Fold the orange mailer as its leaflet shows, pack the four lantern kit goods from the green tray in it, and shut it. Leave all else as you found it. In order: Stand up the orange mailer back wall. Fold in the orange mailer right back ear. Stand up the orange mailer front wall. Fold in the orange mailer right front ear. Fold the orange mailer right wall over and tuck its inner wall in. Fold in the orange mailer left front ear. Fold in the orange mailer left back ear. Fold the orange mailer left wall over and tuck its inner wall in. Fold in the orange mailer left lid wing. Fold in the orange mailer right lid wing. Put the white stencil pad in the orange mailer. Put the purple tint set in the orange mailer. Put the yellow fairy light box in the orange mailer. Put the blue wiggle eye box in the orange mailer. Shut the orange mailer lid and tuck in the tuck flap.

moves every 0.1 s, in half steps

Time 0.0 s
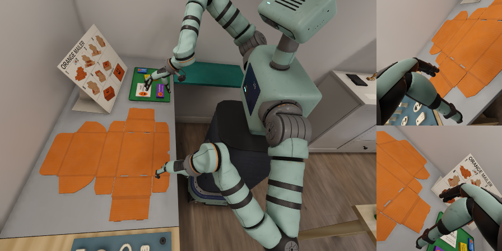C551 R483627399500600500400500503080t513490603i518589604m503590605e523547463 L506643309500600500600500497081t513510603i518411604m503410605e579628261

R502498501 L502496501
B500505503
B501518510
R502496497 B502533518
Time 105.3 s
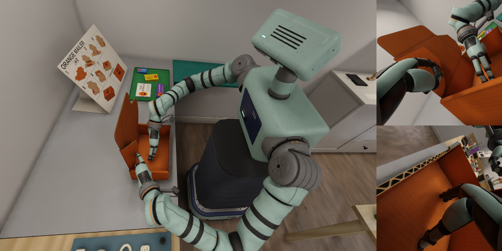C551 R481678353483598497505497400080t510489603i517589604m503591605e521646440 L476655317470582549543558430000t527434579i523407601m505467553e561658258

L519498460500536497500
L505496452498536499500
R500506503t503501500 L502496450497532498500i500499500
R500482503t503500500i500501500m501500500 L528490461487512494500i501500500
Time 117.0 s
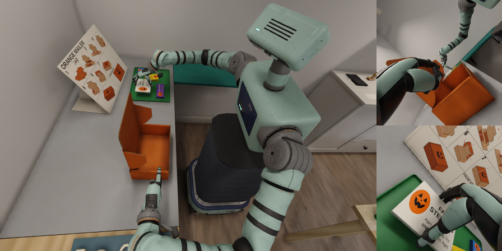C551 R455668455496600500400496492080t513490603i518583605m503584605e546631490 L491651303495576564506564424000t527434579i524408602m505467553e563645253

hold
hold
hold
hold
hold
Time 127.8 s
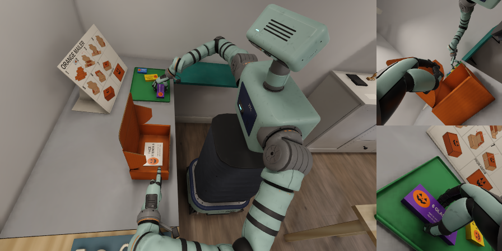C551 R480677457500600500400500492042t513511605i517566606m503566605e563615501 L491651303495576564506564424000t527434579i524408602m505467553e563645253

Ri500499500m500499500
Rt500509499i500496499m500498499
Rt501516497i500492498m500496498
Rt501517497i500490498
R503494500t501517497i500488498m501493499
R503476500
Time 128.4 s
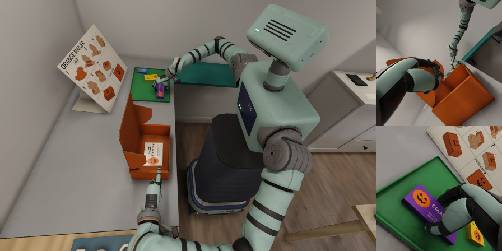C551 R480677457500600500400500492040t513513605i518565605m503566605e563615501 L491651303495576564506564424000t527434579i524408602m505467553e563645253

R502454501
R500446500
R501450498
R503468500
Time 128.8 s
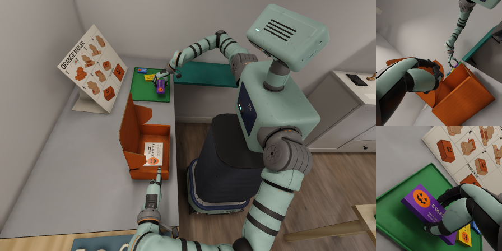C551 R480667457500600500400500492040t513512605i518565605m504565605e562607502 L491651303495576564506564424000t527434579i524408602m505467553e563645253

hold
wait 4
R502496501
hold
hold
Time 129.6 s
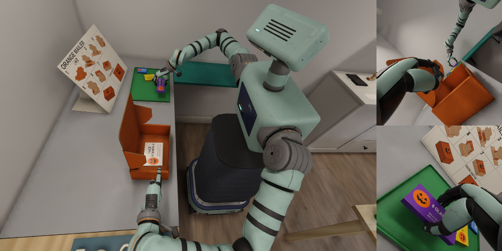C551 R480666457500600500400500492040t513512605i518565605m504565605e562605503 L491651303495576564506564424000t527434579i524408602m505467553e563645253

R510486458500502500500
R520476416501502498500
R522474403
R524476401500500497500
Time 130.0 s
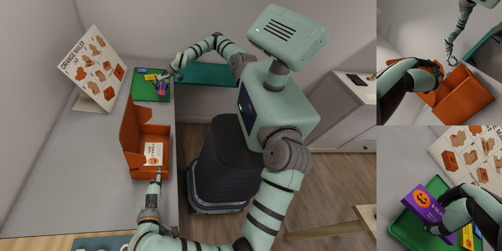C551 R483662443501600501400501493040t513512605i518565605m504565605e556611500 L491651303495577564506564424000t527434579i524408602m505467553e563645253

R524474401501500496500
R522474403
R521474405501498498500
R521476405501498496500
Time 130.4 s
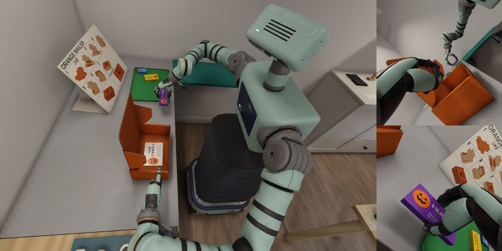C551 R487658424503600501400503493040t513512605i518565605m504565605e539620491 L491651303495577564506564424000t527434579i524408602m505467553e563645253

R522478403
R522478403
R522482403500500500500e423512411
R522486403e430508406
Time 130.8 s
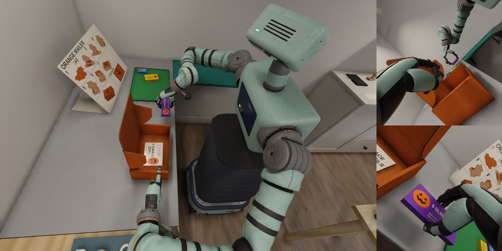C551 R493654399504600502400505492040t513512605i518565605m504565605e520624473 L491651303495576564506564424000t527434579i524408602m505467553e563645253

R521490402498500503500
R518494402497500505500
R515496403
R511496405498500503500e466500400
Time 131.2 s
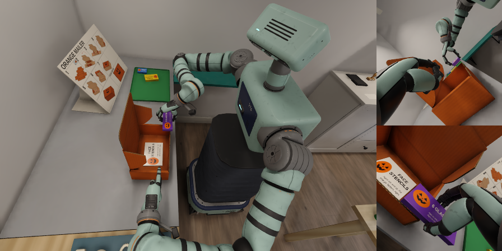C551 R496653377502600501400502493040t513512605i518565605m504565605e507622451 L491651303495576564506564424000t527434579i524408602m505467553e563645253

R493496409
R475496414496498502500
R459498419t502517497m499493498
R447502426
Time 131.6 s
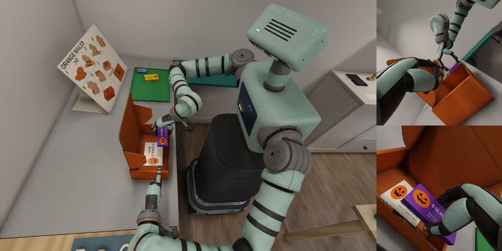C551 R491653357501600501400501492040t513512605i518565605m504565605e504623431 L491651302495576564506564424000t527434579i524408602m505467553e563645253

R453522442
R467544464
R482568484
R494582498
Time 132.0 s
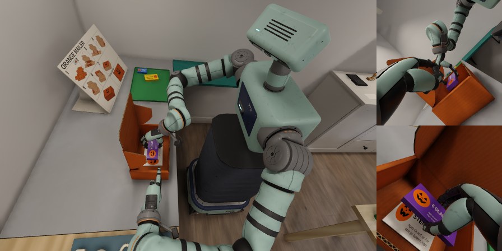C551 R483663347501600501400501492040t514512605i518565605m503564605e507630423 L491651302495576564506565424000t527434579i524408602m505467553e563645253

R498570506
R501548506499500502500t500513498i500492499m501495499
R500524503t500504500i500497500m500498500
R500506503t500499500i500501500m500501500
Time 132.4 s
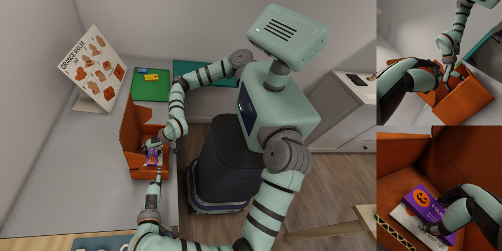C551 R483675347500600501400500492040t514512605i518565605m503565605e509635424 L491651303495576564506564424000t527434579i524408602m505467553e563645253

Rt500499500i500501500
Rt500499500i500502500m500502500
Rt500498500i500502500m500503500
Rt500495500i500506500m500506500
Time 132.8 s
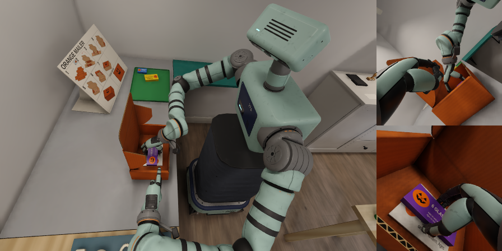C551 R482675347500600500400500492046t514509605i518567605m503568605e509635424 L491651303495576564506565424000t527434579i524408602m505467553e563645253

Rt499493500i500507500m500508500
Rt499495500i500506500
Rt499498500
hold
hold
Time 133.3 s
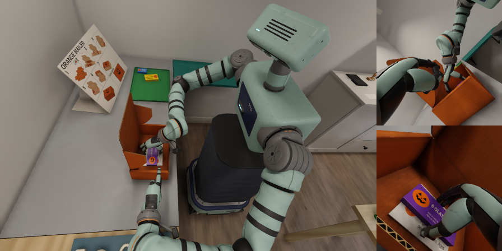C551 R482675347500600500400500492058t513504605i518574605m503575605e510635424 L491651303495576564506565424000t527434579i524408602m505467553e563645253

R505452503t499497500i500504500m501503500
R509410504t499491500i500509500m501509500
R516408512t500487499i500511500m500514500e482462502
R526424526t500484496i500516496m500517497
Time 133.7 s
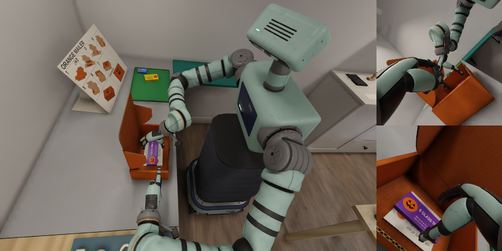C551 R484661348500600500400500492075t512495605i518583606m504583606e507630424 L491651302495576564506565424000t527434579i524408602m505467553e563645253

R542452547t500487494i500513494m500514495
R559480569i500509495m500509496
R558492581t500495497i500506496
R547496585502502497500t502498499i500505497
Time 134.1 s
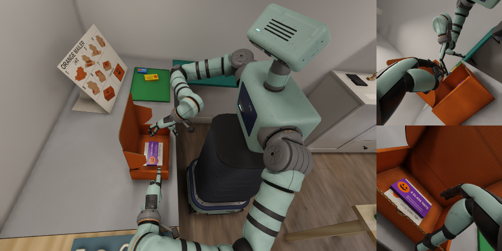C551 R495655361499600499400499492080t513483599i518593602m503597601e506627436 L491651303495576564506565424000t527434579i524408602m505467553e563645253

R527498593503502495500i500504497
R506500598505502493500e526502595
R494500601505500493500e540512599
R487500604503500495500t498499500e550510602
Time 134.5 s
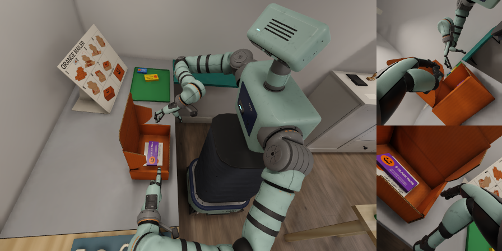C551 R497655382503600501400503492080t515482599i518594602m503597601e511627456 L491651303495576564506565424000t527434579i524408602m505467553e563645253

R481502602502500497500e560508599
R475504600504498498500e569506593
R472506601503494500500
R469506598500494500500
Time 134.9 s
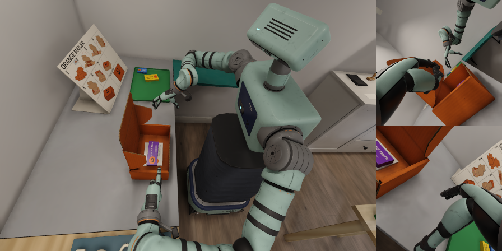C551 R492656405505600502401505490080t513482599i518594602m503597601e527627478 L491651303495576564506565424000t527434579i524408602m505467553e563645253

R468506597499494502500
R468508597500494503500
R469508596500494503500i500503498
R469506596500492503500i500503498
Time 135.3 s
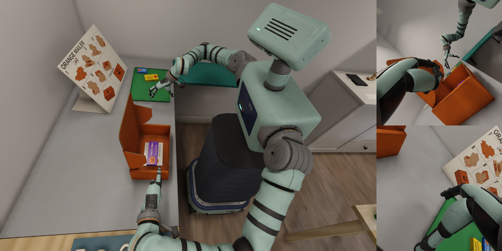C551 R484659426504600502401504485080t513482599i518594602m503597601e544621493 L491651303495576564506565424000t527434579i524408602m505467553e563645253

R468506597500492503500i500503498e559474535
R466506596499494502500i500503498
R467508594499494502500i500503498
R469508596499494504500i500503498
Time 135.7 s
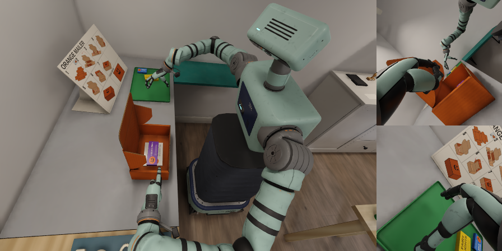C551 R476661448503600501402503480080t513482599i517594602m503597601e555615499 L491651303495576564506565424000t527434579i524408602m505467553e563645253

R469506596499494504500i500503498
R469506596499492502500i500503498e512500504
R469506596499492502500i501503498
R467506594500494503500i501503498
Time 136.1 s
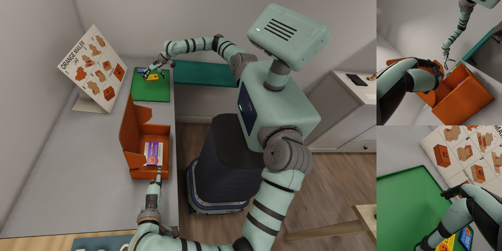C551 R469663469501600499403501474080t513482599i517594602m503597601e560613501 L491651303495576564506564424000t527434579i524408602m505467553e563645253

R467506594502494501500i500504498
R472506588502494501500
R484502553
R497498515i500502498
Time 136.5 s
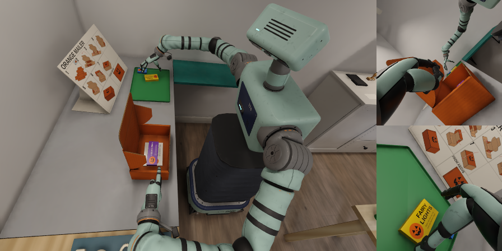C551 R462664487501600499404500470080t512482599i517595602m503597601e557616500 L491651303495577564506564424000t527434579i524408602m505467553e563645253

R503496500502500501500
R502496497
Ri501503498
R503506500
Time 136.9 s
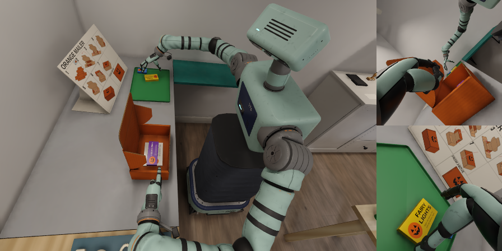C551 R462664487500600500404500470080t513482599i517594602m503597601e557616500 L491651303495576564506564424000t527434579i524408602m505467553e563645253

R503528500
R501546498
R502552497
R504544498
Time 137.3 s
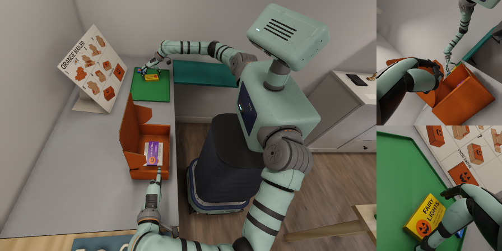C551 R462674487500600500405500470080t512482599i518594602m503597601e557622498 L491651303495576564506564424000t527434579i524408602m505467553e563645253

R503522500
hold
hold
Rt500507503i500491503m500496502
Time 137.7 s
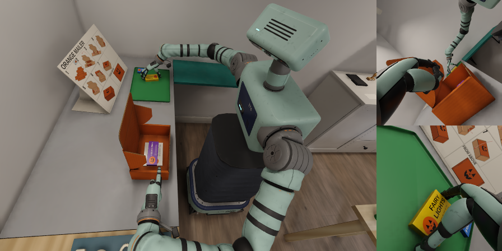C551 R463677487500600500404500470080t512482599i518594602m503597601e557624497 L491651303495576564506564424000t527434579i524408602m505467553e563645253

R501496498t500513505i500490503m500490504
Rt500514505m500488504
Rt500502500i500503499m500489502
Rt501503500i500499500m500503499
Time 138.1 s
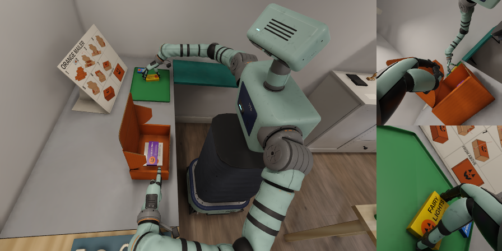C551 R463677487500600500404500470080t512487602i518586605m503585605e557624497 L491651303495576564506564424000t527434579i524408602m505467553e563645253

Rt501505501i500496501m500505499
R503488500t500506502i500494502m500503500
R503468500t500507503m500500501
R503452500t500508503m500499501
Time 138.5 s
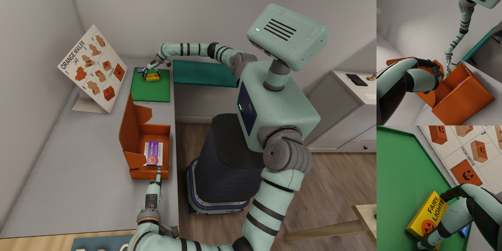C551 R462674487500600500404500470080t512487602i518584606m503589605e557622498 L491651303495576564506564424000t527434579i524408602m505467553e563645253

R503446500t500510503i499495501m500499500
R501454498500498500500t501511503i499493501m500498500
R501474498t501511503i499491502
Rt501515504i500486501m500494501
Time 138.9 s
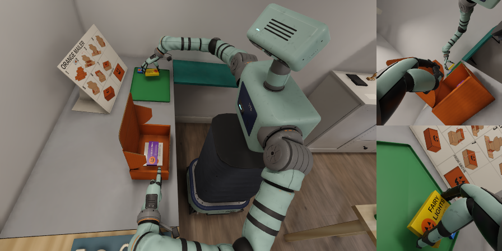C551 R462666487500600500405500470080t512490603i518585605m503588605e557617499 L491651303495576564506564424000t527434579i524408602m505467553e563645253

hold
Rt500517504i500485501m500494501
R509494484t500519504
R522488445501500498500t500520504i499486501
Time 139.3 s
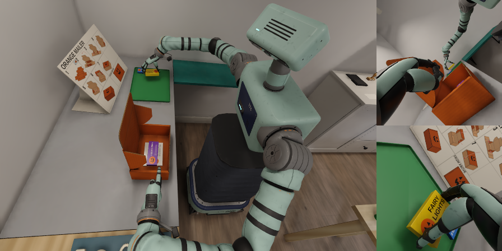C551 R463666485500600500405500470080t512490603i518583605m504584606e557617500 L491651303495576564506564424000t527434579i524408602m505467553e563645253

R534482411
R539482400500500497500e505486503
R540482399501500496500e497492500
R539482400501500496500
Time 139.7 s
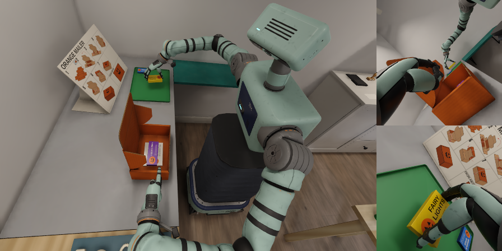C551 R471662465502600501405502470080t512490603i518583605m503585606e559612501 L491651303495576564506564424000t527434579i524408602m505467553e563645253

R538482402
R539482400498498496500
R539482400499498494500i500484502
R539482400
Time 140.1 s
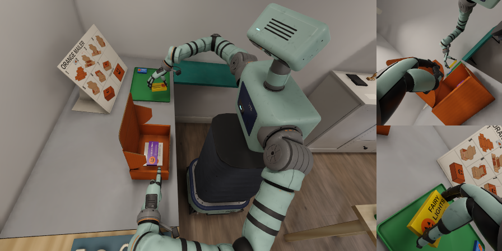C551 R478660445505600502405505470080t512490604i518583605m503585606e554613499 L491651303495576564506564424000t527434579i524408602m505467553e563645253

R538482402500500497500
R538482402501500496500
R536482401501498496500e431536456
R536482401
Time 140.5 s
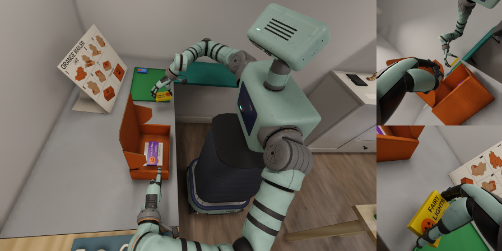C551 R487656420507600503405508470080t512490603i518583605m504585606e541619492 L491651303495576564506564424000t527434579i524408602m505467553e563645253

R536484401500500497500
R535484400
R532486400
R529490398498500503500t501518503i499483501
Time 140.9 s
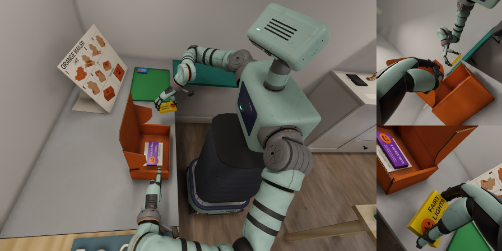C551 R494653398508600503405509470080t512490603i518583605m504585606e523623477 L491651303495576564506564424000t527434579i524408602m505467553e563645253

R524494397495500507500e435522402
R521496397495500507500e445520397
R515496400497500508500e454512396
R502496404497500508500e466508400
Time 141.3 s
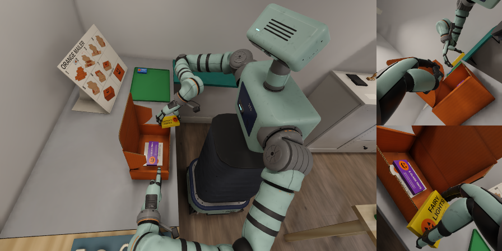C551 R498653375503600501405503470080t512490603i518582605m504584606e510625454 L491651303495576564506564424000t527434579i524408602m505467553e563645253

R485498408497500505500e477510408
R461496413498500503500
R445502422
R440510433
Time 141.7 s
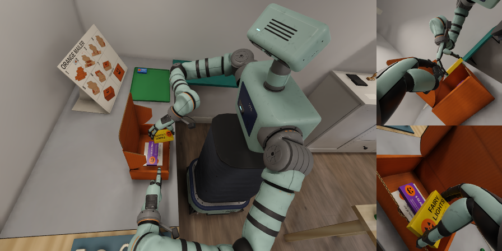C551 R490654355501600501405501470080t512490603i518582605m504584606e505626434 L491651302495576564506564424000t527434579i524408602m505467553e563645253

R450528450
R470560474
R487576494
R496564502
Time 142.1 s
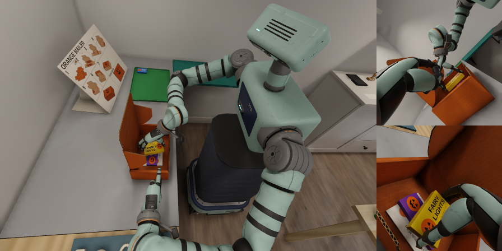C551 R483665346501600501405501470080t512490603i518582605m504584606e508632428 L491651303495576564506565424000t527434579i524408602m505467553e563645253

R499542504t500511503i500491501m500498500
R500518503t500502500i500498500m500499500
R500504503t500499500i500501500m500501500
Ri500502500m500502500
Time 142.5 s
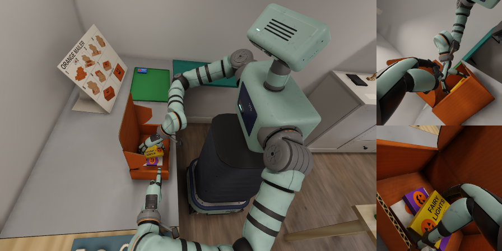C551 R482671346500600500405500470080t512488602i518583605m504584606e509635428 L491651303495576564506565424000t527434579i524408602m505467553e563645253

Rt500499500i500502500m500503500
Rt500499500i500502500m500503500
Rt500496498i500508498m500507498
Rt500494496i500509496m500508496
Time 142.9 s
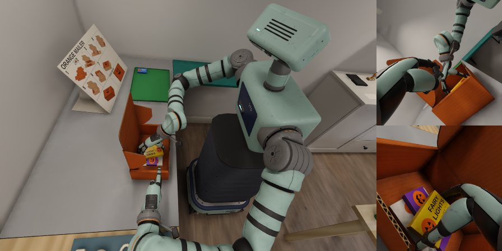C551 R482671347500600500405500470080t512486602i518588604m503589605e509635428 L491651303495576564506565424000t527434579i524408602m505467553e563645253

Rt500497497i500506497m500506497
Rt500500499
Rt502502501
hold
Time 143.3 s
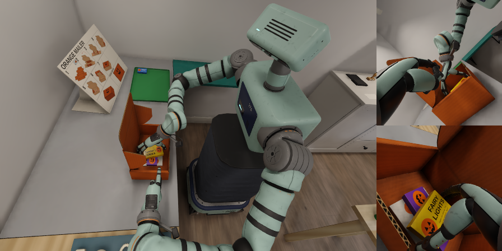C551 R482671347500600500405500470080t513483600i518594601m503594602e509635428 L491651303495576564506565424000t527434579i524408602m505467553e563645253

hold
Rt499500500
hold
R503480502t499504502i500496502m500496502
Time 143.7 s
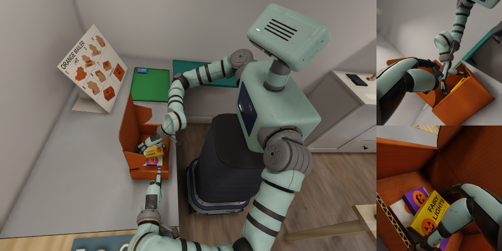C551 R482671347500600500405500470080t513484600i518594601m503594603e509635428 L491651303495576564506565424000t527434579i524408602m505467553e563645253

R508438503t499510504i500491504m500490503
R516414512t500511504i500490504m500488503
R532428530t500502501i500501500m500501500
R547456551t500505502i499497501m500499500
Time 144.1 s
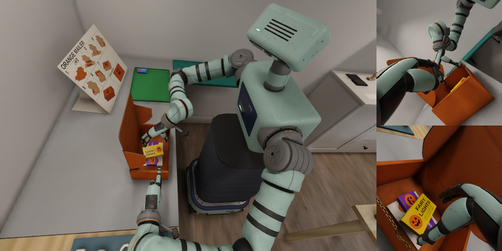C551 R487657351500600500405500470080t513492604i518588604m503587605e507630430 L491651302495576564506565424000t527434579i524408602m505467553e563645253

R559478569t500498500i500496501m500497500e500490559
R558490583t500501500i500498501
R543496592502500497500t500502500i500497500
R525498596503500492500t500505501i500497500m500499500
